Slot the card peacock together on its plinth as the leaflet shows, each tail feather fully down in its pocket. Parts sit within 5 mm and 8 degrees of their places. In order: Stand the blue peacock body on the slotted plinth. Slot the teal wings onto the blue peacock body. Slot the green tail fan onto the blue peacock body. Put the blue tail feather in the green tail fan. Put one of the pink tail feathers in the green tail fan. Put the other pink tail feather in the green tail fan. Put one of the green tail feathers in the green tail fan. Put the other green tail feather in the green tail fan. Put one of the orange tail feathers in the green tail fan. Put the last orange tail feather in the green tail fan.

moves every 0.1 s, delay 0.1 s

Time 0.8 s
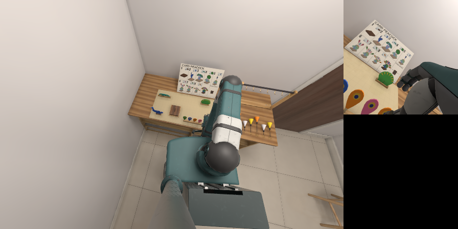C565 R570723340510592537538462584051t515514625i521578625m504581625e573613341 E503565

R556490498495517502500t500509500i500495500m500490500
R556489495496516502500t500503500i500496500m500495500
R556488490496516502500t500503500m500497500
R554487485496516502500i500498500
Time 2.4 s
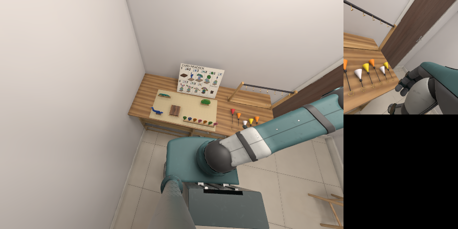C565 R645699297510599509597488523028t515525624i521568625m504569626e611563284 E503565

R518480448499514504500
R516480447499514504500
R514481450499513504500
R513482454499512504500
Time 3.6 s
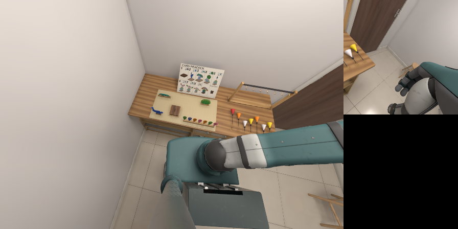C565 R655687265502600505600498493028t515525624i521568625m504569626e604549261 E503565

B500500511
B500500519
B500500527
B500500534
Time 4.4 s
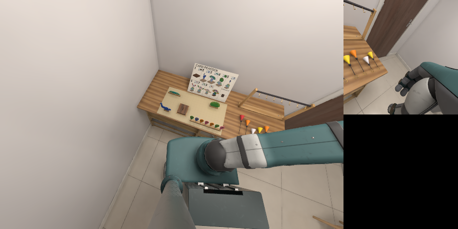C565 R655687265502600505600498493028t515525624i521568625m504569626e604549260 E503565

B500500565
B500500570
B500500574
B500500577
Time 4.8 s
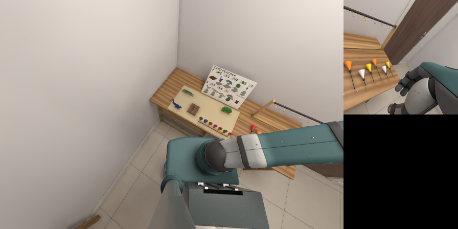C565 R655687265502600505600498493028t515525624i521568625m504569626e604549259 E503565

R500500501 B500500580
B500500583
B500500585
B500500586
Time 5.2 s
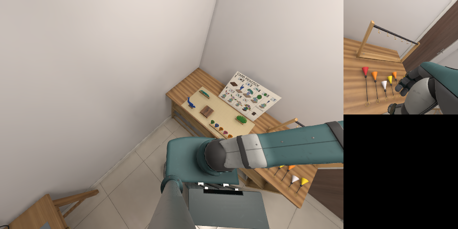C565 R655687266502600505600498494028t515525624i521568625m504569626e604549259 E503565

B500500586
B500500586
B500500586
B500500585
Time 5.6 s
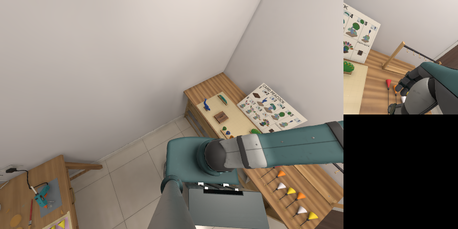C565 R655687266502600505600498493028t515525624i521568625m504569626e604549259 E503565

B500500582
B500500579
B500500576
B500500572
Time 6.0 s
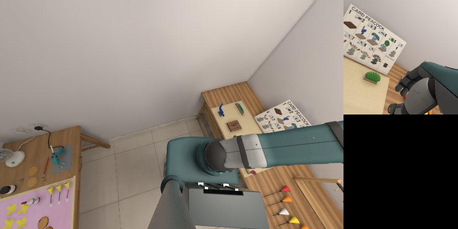C565 R655687266502600505600498493028t515525624i521568625m504569626e604549259 E503565

B500500566
B500500561
B500500556
R500500500 B500500551
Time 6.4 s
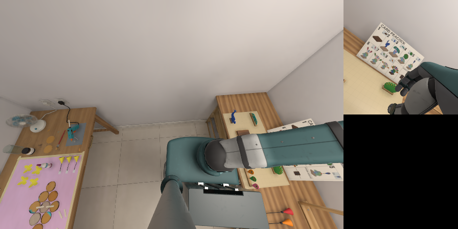C565 R655687266502600505600498493028t515525624i521568625m504569626e604549259 E503565

B500500543
B500500536
B500500529
R500500499 B500500523
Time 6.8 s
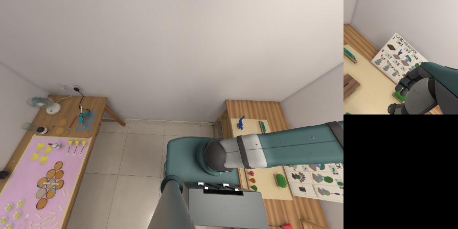C565 R655687265502600505600498493028t515525624i521568625m504569626e604549260 E503565

B500500515
B500500507
B504500501
B512500499
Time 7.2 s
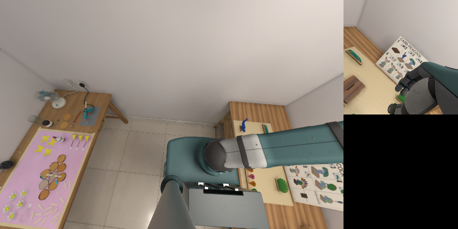C565 R655687265503600505600498493028t515525624i521568625m504569626e604549261 E503565

B522500499
B533500499
B543500498
B552500498
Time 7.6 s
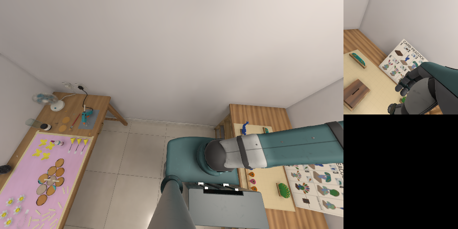C565 R655687266502600505600498493028t515525624i521568625m504569626e604549259 E503565

B559500498
B563500498
B567500498
B569500498
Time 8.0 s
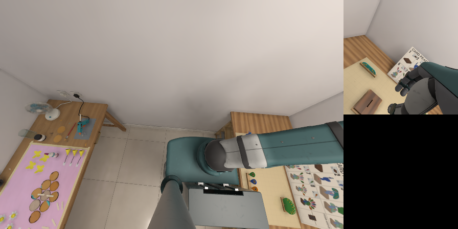C565 R655687265502600505600498493028t515525624i521568625m504569626e603549257 E503565

B569500497
B566500497
B562500498
B557500498
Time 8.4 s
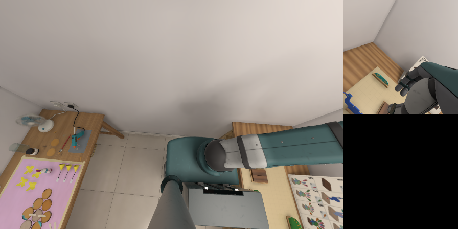C565 R655687265502600505600498493028t515525624i521568625m504569626e603549257 E503565

B550500498
B541500499
B532500499
B521500499
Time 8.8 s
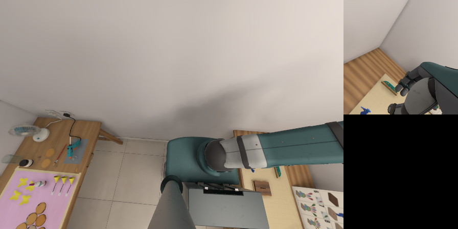C565 R655687265502600505600498493028t515525624i521568625m504569626e604549258 E503564

B510500500
hold
R500499498
hold
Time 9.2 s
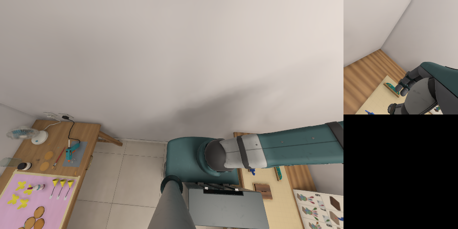C565 R655687265502600505600498493028t515525624i521568625m504569626e604549261 E503565

hold
hold
E489499
E467496
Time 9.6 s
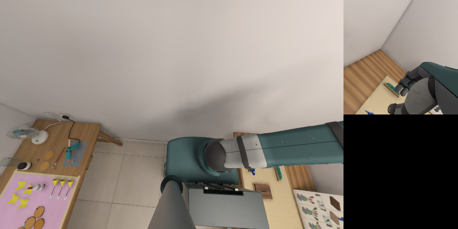C565 R655686265502600505600498493028t515525624i521568625m504569626e604549261 E503565

E436492
E404488
E375484
E355482
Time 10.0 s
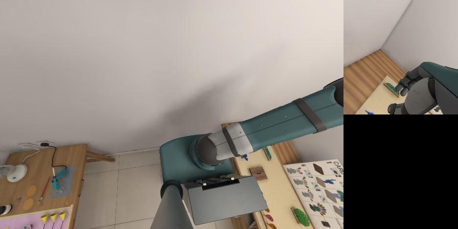C563 R640687306501600506598498521028t515525624i521568625m504569626e592550288 E487563

E343480
E342480
E351481
E369484
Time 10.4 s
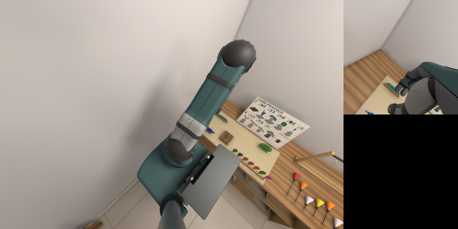C558 R566689375497600505565498576028t515525624i521568625m504569626e539551331 E449558

E395487
E428491
hold
hold
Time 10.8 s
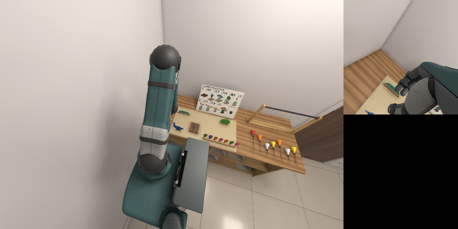C555 R499690389495600503526498596028t515525624i521568625m504569626e493552338 E424555

hold
hold
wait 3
R500501500
R500505500e500505500
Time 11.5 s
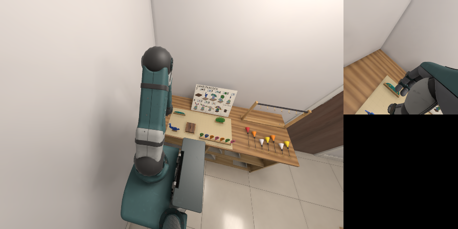C555 R493690389495600503523498597028t515525624i521568625m504569626e489552338 E422554

R500511500e500512499
R500518500e500518499
R500523500e500522501
R500528500e501527504
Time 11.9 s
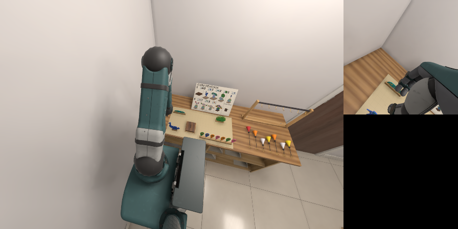C555 R493690389495600503523498597028t515525624i521568625m504569626e489551338 E422554

R500527500e501526503
R500525500e500524502
R500522499e500522501
R500520499e500520499
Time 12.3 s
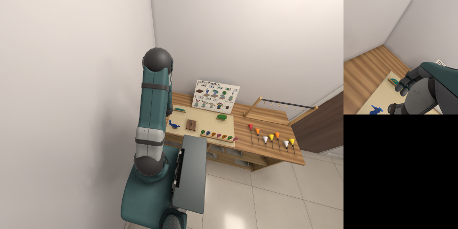C555 R493692389495600503523498597028t515525624i521568625m504569626e490553339 E422554

R500520500e500520498
R500522500e500522500
R500522500e500522500
R500522500e500522500
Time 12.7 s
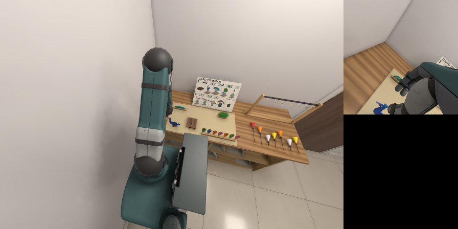C555 R493692389495600503523498597028t515525624i521568625m504569626e490553339 E422554

R500521500e500521499
R500522500e500522500
R500521500e500522500
R500518500e500519498
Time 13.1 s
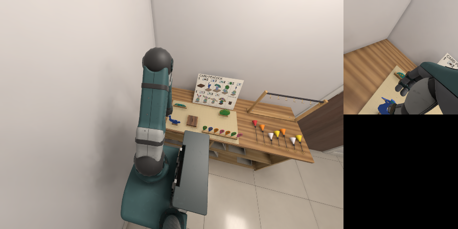C555 R493691389495600503523498597028t515525624i521568625m504569626e490553339 E422554

R500513500e499515494
R500507499
hold
hold
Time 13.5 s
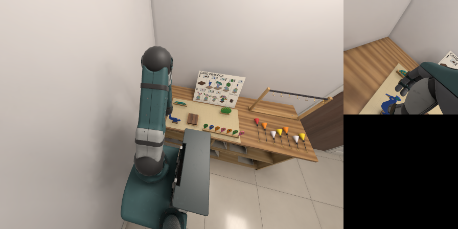C555 R493689389495600503523498597028t515525624i521568625m504569626e489552337 E422554

R500501501
hold
Rt500503500i500498500m500497500
R506503506500501500500t500506500i500495500m500494500
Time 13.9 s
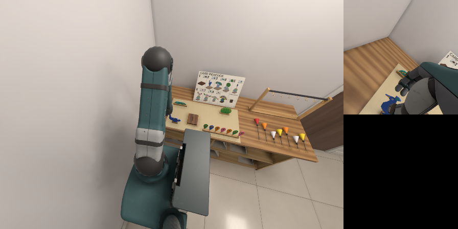C555 R493690389495600503523498597028t515526624i521568625m504569626e489552338 E422554

R514508514501503500500
R515517514t500505500i500495500m500494500
R509526508501501499500t500505500i500495500m500494500
R503531503t500504500i500495500m500494499
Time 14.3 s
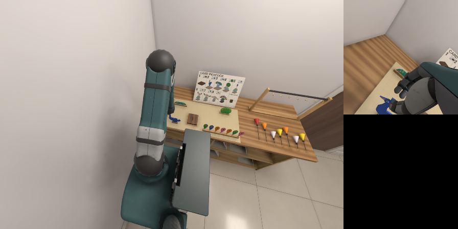C555 R498695394496600504526497597015t515532624i521562625m504562626e492556341 E422554

R500532502t500505500i500495500m500494499
R500531501t500505500i500495500m500494500
R499530501t500505500i500495500
R499521500t500505500i500495500m500495500
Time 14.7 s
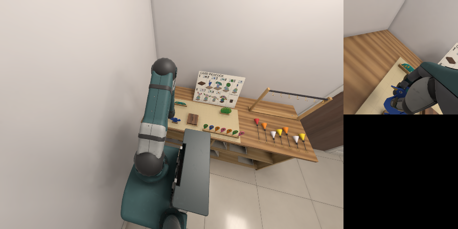C555 R498708394496600504526497597002t515538625i521556626m504554626e494568350 E422554

Rt500503500i500497500m500499500
Rt501506497i500497498m500498498
Rt501511495i499494497m500496497
R500501500t501514494i499493496m500495497
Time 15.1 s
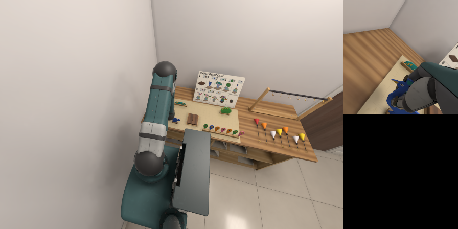C555 R498712395496600505525496597000t515539625i521553625m504553625e494573353 E422554

hold
Rt501512496
hold
hold
R503499500499499499500
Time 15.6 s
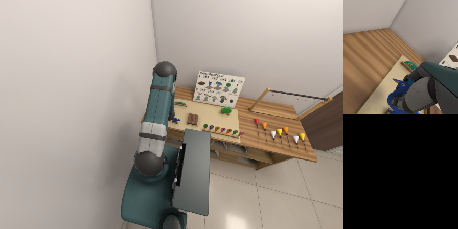C555 R498712395496600505525496597000t515540624i521553625m504553625e494573353 E422554

R507498499498498498500
R509496498498499498500
R510494497499499498500
R511494497499500498500
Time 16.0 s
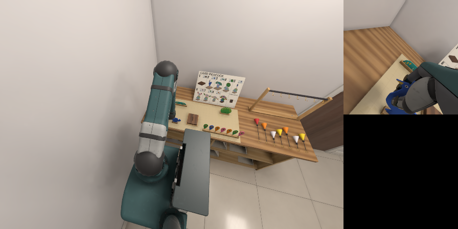C555 R501711394498600502524498597000t515540624i521553624m504553625e495572352 E422554

R512494497499500498500
R512495497499500498500
R512496497500500498500
R513497496500500498500
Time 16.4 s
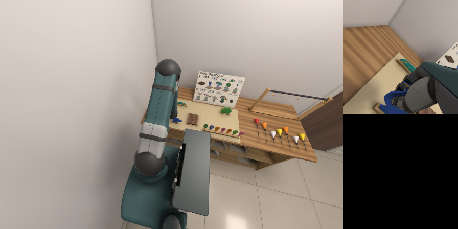C555 R505708393501600502524498597000t516540624i521553624m504553625e497569350 E422554

R514497496499500498500
R514498496499500498500
R514499496499500498500
R514499496499500497500
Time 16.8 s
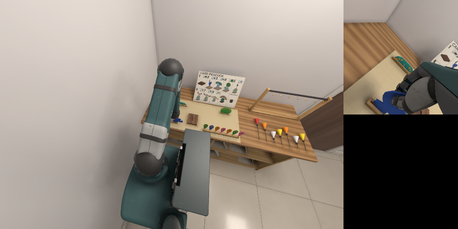C555 R510706391504600501524498597000t516540624i521553624m504553625e500567348 E422554

R514500496
R512501497500500498500
R509501498
R505494499500500499500
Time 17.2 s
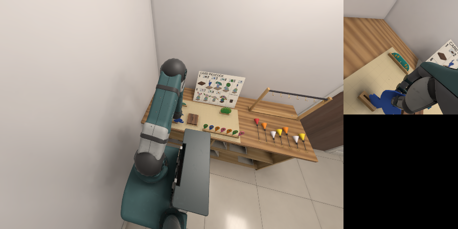C555 R515706390507600500524498597000t516540624i521553624m504553625e503567347 E422554

R502484500
R494477504500496499500t499512496i500494498m501494497
R483476508500492497500
R474481514501488495500
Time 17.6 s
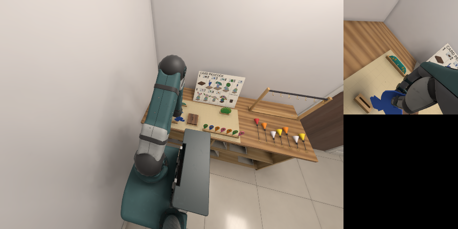C555 R514699391509600501520498598000t516540624i521554625m504553625e501562344 E422554

R468489517501485495500
R465495519501484495500
R463499520501484495500
R462501520502484495500
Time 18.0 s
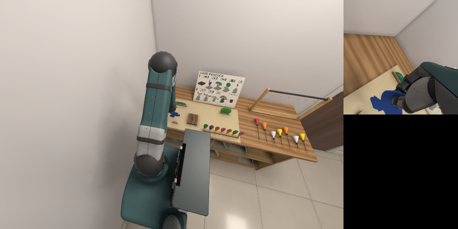C555 R501695399516599505499495600000t516540624i521554625m504553625e493559343 E422554

R461501520502484495500
R463501518502486495500
R467501516502487496500
R477501510502492497500
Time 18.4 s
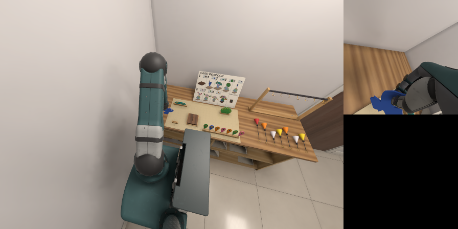C555 R487695407522597511477494597000t516540624i521554625m504553625e485561346 E422554

hold
R497500501500499500500
hold
hold
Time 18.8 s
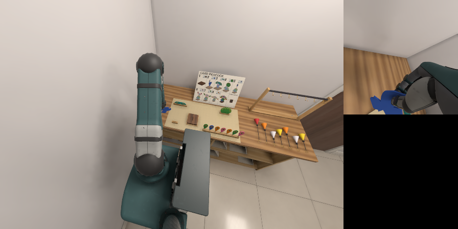C555 R483695409524596513471494596000t516540624i521554625m504553625e481562347 E422554

hold
B498500500
B493500500
B486500501
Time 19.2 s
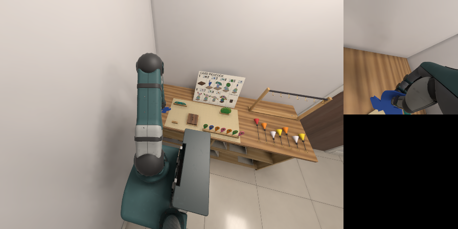C555 R483695409524596513471494596000t516540624i521554625m504553625e481562347 E422554

B479500502
B473500503
B467500504
B461500505
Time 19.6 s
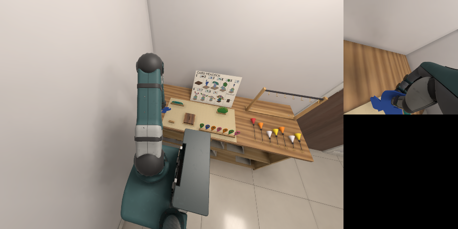C555 R483695409524596513471494596000t516540624i521554625m504553625e480562347 E422554

B455500505
B450500506
B444500506
B440499507
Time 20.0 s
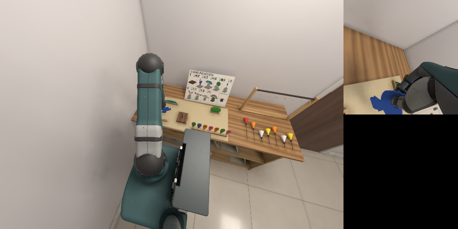C555 R483695409524596513471494596000t516540624i521554625m504553625e479562348 E422554

B436499507
B433499506
B430500505
Rt498512495 B428500507
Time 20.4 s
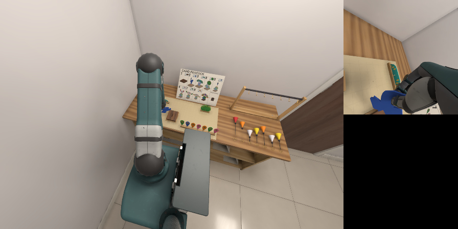C555 R483695409524596513471494596000t516540624i521554625m504553625e478562348 E422554

B427499508
B426499509
B425499507
B425500506
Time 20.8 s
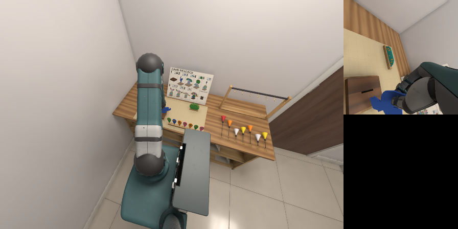C555 R483695409524596513471494596000t515540624i521553625m504553625e478562348 E422554

B425500507
B428499508
B429499509
B432500506
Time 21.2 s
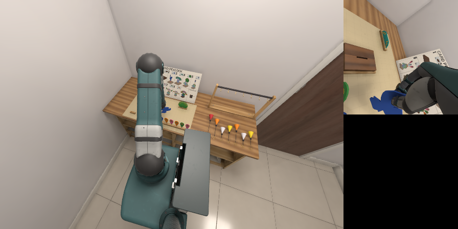C555 R483695409524596513471494596000t515540624i521553625m504553625e478562348 E422554

B435500505
B439500507
B444500507
B448500506
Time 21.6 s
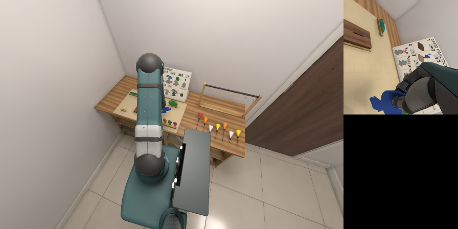C555 R482695409524596513471494596000t515540624i521553625m504553625e478562348 E422554

B452500505
B459500505
B464500504
B471500503
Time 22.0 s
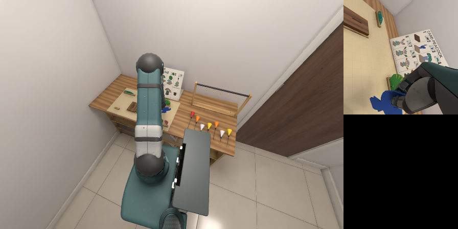C555 R482695409524596513471494596000t515540624i521553625m504553625e479562347 E422554

B477500502
B483500502
B490500501
hold
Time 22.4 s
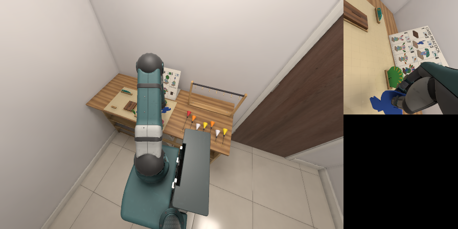C555 R482695409524596513471494596000t515540624i521553625m504553625e480562347 E422554

hold
R483500504501494498500
R468499508502489496500
R456499510502485495500
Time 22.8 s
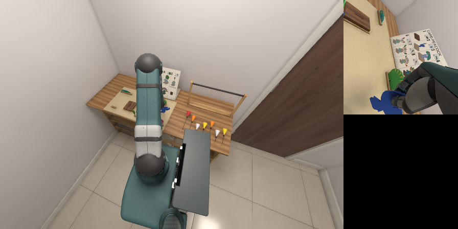C555 R478695410525596515466494594000t515540624i521553625m504553625e480562347 E422554

R450499511503483494500
R447499512504483494500
R447499512504483495500
R446499512504483495500
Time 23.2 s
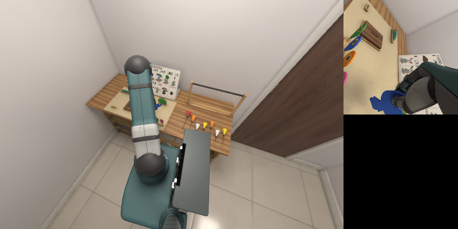C555 R459695416528592526444494583000t515540624i521553625m504553625e470564348 E422554

R445500512504484495500
R445502511504484495500
R445503511505484495500
R445504511505485495500
